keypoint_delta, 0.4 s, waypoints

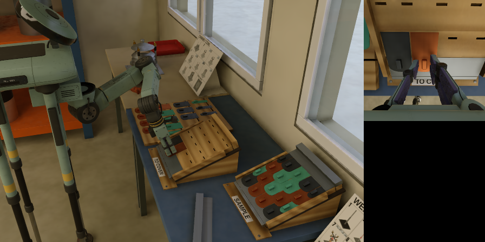R -58 885 1278, 33 94 9, 29 -1 -96, 26. Base. Camera 942, 0 50 86, 100 0 0

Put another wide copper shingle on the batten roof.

R485480521495501498495501498
